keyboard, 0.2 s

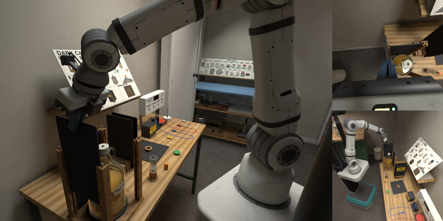R -236 202 421, -46 86 22, 43 0 90, 3. Base. Camera 586, 1 34 94, 100 -4 0

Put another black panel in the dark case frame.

> d1 f46 x3
